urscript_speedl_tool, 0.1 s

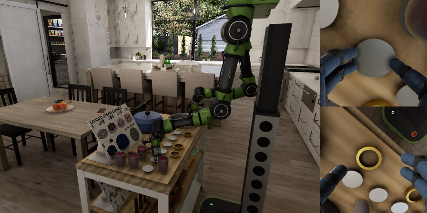R 258 567 1497, 1 100 -2, 38 -2 -92, 76, tips 0 -47 146, 12 46 147, -12 46 147. L -30 673 1126, 0 100 -1, -32 1 95, 45, tips 0 31 145, 12 -31 146, -12 -32 146. Base. Camera 1516, 0 29 96, 100 0 0

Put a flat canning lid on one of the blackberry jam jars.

speedl(in_tool([0.000, 0.000, 0.000, 0.00, 0.00, 0.00]), a=5) # right
rq_move(100) # right
set_thumb([0.000, 0.000, 0.000]) # right
set_index([0.000, 0.000, 0.000]) # right
set_middle([0.000, 0.000, 0.000]) # right
speedl(in_tool([0.008, -0.006, -0.009, 0.00, 0.00, 0.00]), a=5) # left
rq_move(194) # left
set_thumb([0.000, -0.013, 0.001]) # left
set_index([0.000, 0.000, 0.000]) # left
set_middle([0.000, 0.019, -0.003]) # left
set_base([0.000, 0.000, 0.00])
